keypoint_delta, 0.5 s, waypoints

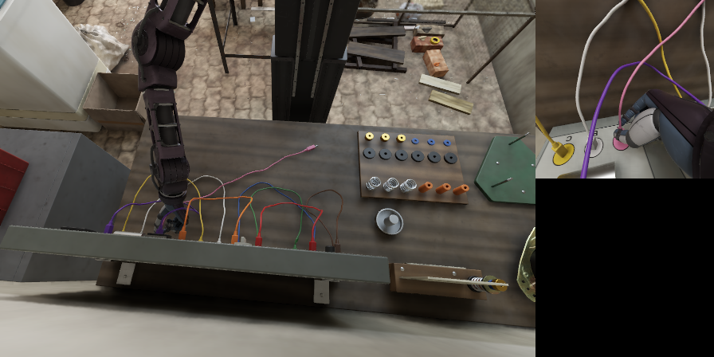R -306 674 114, -64 33 -69, 50 86 -4, 1, tips 13 29 104, 14 49 106, 6 36 62, -9 34 56, -18 33 50. Base. Camera 739, -2 93 36, 100 3 0

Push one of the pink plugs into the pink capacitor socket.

R500499494502504499498496500t501509499i501489498m500500499r500500498l500500500 B500500500
